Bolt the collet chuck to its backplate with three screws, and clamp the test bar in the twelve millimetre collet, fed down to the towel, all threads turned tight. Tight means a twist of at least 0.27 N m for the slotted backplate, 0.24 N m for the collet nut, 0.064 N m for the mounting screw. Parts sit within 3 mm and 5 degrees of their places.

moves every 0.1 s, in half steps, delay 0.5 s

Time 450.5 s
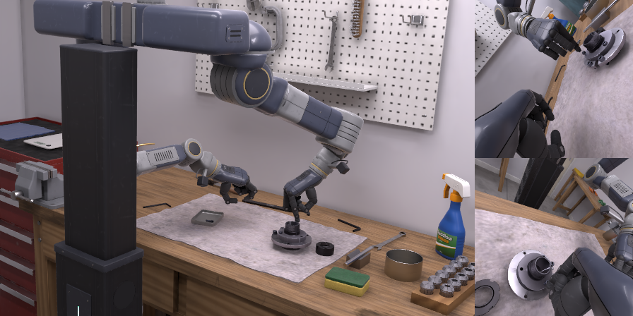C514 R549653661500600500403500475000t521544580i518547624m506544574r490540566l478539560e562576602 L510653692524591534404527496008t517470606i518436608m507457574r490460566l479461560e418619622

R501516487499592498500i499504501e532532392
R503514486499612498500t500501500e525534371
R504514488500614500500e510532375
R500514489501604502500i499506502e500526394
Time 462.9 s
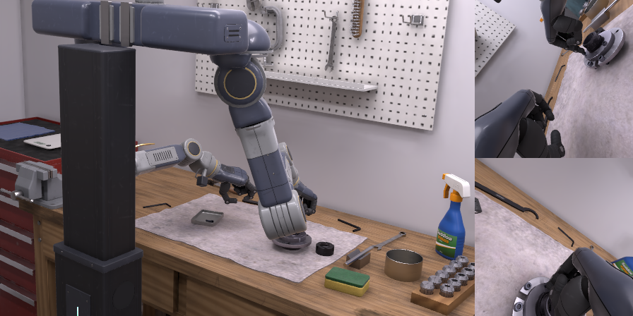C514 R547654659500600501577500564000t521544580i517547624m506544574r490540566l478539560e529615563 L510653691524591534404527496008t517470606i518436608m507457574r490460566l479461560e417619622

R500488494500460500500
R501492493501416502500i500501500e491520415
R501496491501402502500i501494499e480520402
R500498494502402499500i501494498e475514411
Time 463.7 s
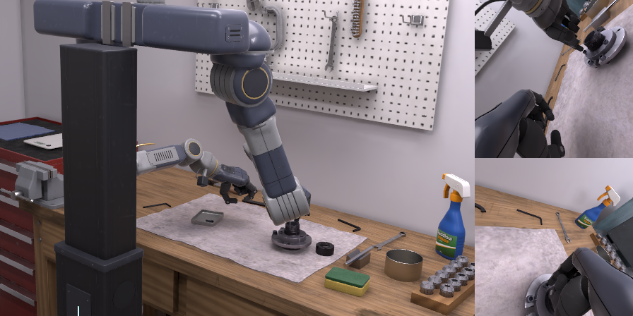C514 R546653659499600499598501519000t521544580i516555626m506544574r490540566l478539560e531613576 L510653692524591534404527496008t517470606i518436608m507457574r490460566l479461560e418619622

R505502496501408502500
R504500498501410502500
R503498501501412502500
R503496503499412503500
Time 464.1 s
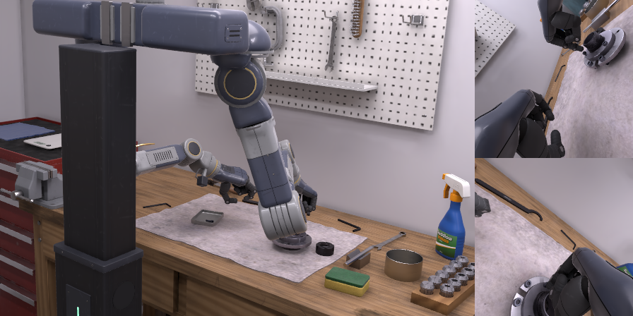C514 R547652658500600499557501582000t521544580i517547624m506544574r490540566l478539560e531613559 L510653692524591534404527496008t517470606i518436608m507457574r490460566l479461560e418619622

R502496506500408500500
R500496506501404502500
R499496507501398502500
R497496508501388502500
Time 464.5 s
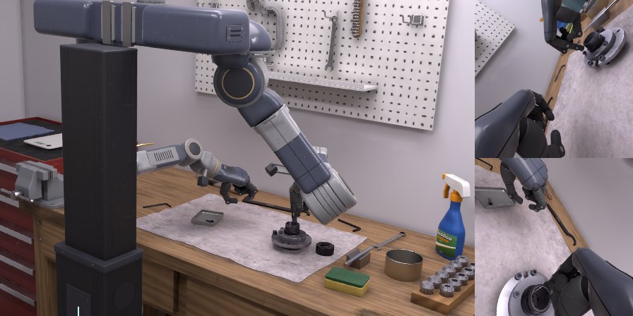C514 R548653658501600499488501599000t521544580i517548624m506544574r490540566l478539560e554599555 L510653691524591534404527496008t517470606i518436608m507457574r490460566l479461560e418619622

R495498509500384500500e495454636
R495496509500386500500e478452638
R496496506500420500500e475466597
R494496502500466500500
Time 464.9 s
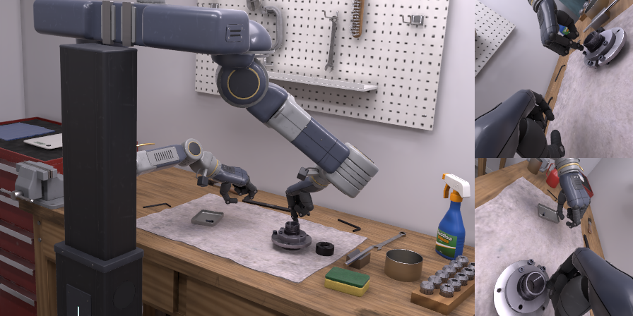C514 R549653659501600499427501568000t521544580i517548624m506544574r490540566l478539560e564589568 L510653692524591534404527496008t517470606i518436608m507457574r490460566l479461560e418619622

hold
hold
hold
hold
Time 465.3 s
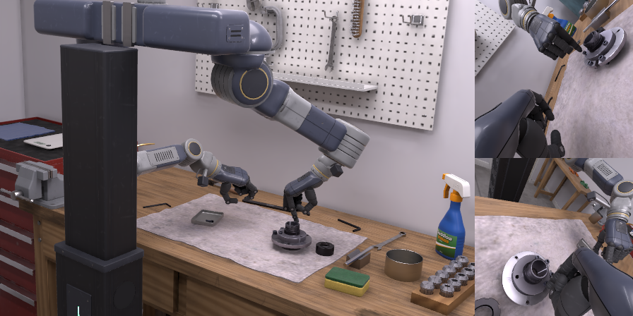C514 R549653661500600500401500489000t521544580i517548624m506544574r490540566l478539560e563580596 L510653692524591534404527496008t517470606i518436608m507457574r490460566l479461560e418619622

R497508499
R497514497
R498514496
R498510496i500499500
